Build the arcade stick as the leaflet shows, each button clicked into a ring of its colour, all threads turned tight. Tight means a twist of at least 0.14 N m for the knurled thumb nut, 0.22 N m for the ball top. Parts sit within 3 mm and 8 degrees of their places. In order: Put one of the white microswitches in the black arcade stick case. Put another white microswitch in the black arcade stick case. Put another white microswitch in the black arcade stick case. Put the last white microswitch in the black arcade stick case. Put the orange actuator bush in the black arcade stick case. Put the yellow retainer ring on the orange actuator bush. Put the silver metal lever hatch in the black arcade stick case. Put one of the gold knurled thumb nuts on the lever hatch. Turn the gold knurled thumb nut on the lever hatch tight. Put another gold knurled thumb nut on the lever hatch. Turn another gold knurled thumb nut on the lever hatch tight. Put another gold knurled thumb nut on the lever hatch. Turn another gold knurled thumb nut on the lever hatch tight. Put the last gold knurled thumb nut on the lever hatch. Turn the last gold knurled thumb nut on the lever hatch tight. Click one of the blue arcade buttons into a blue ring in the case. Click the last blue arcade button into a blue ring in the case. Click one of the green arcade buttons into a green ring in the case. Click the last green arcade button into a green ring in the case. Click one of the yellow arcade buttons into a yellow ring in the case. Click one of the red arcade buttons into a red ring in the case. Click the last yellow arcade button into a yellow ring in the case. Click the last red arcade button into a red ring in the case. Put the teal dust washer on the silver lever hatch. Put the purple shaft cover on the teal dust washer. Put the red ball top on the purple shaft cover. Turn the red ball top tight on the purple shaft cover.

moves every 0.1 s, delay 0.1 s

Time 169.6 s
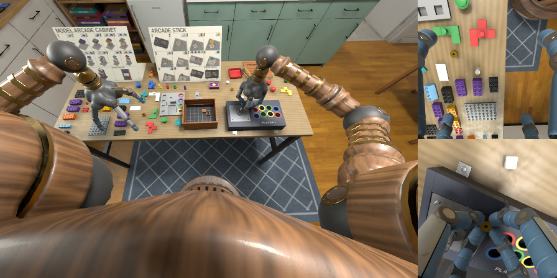C566 R558662379497600497595502469019t500480677i517500676m500518677r479499678e638605316 L400638346500600500570500428196t500610679i610500679m500390679r390500679e334581269

R499501501500497500500r498500499e505494499
R499495501500495500500r499500500
R499489502500491500500t500499500i502500500m500503500
R499492502500476501500t500498501i504500502m500504501r499501501
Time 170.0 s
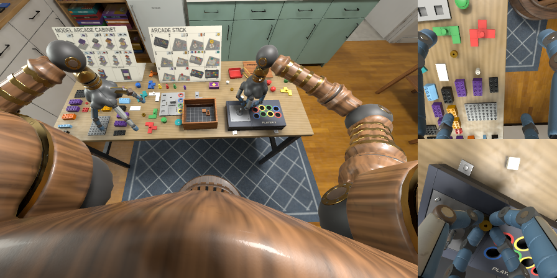C566 R558660379498600497597502476022t500478677i519500676m500520677r477499678e639601317 L400637346500600500570500428196t500610679i610500679m500390679r390500679e334581269

R499498501501461501500i505500502r498501500e507485500
R500501501501454502500t500498501i504500502m500503501r498501500
R500501501501452502500i503500502r499500501e508483500
R499502501501452502500i502500501m500502501r499500501
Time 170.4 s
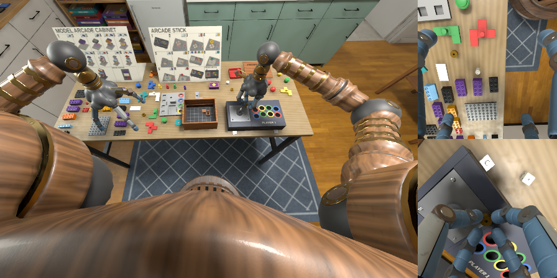C566 R558659379497600497597503524028t500476678i523500678m500523678r476500678e640598318 L400638346500600500570500428196t500610679i610500679m500390679r390500679e334581269

R499502502501452502500e507484500
R499502502501452502500
R500501501502452501500
R499501501502452501500e506486499
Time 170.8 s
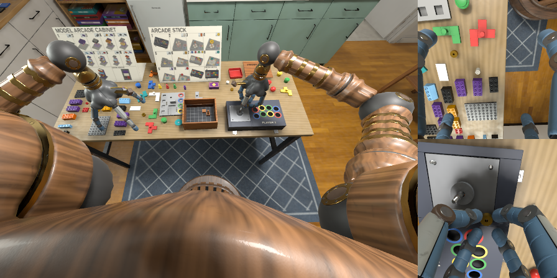C566 R558659379497600497556504583030t500475679i525500679m500525678r475500679e642591319 L400637346500600500570500428196t500610679i610500679m500390679r390500679e334581269

R500501501501452502500
R499502501501452502500e505485500
R500502502501452501500
R499501502501452501500
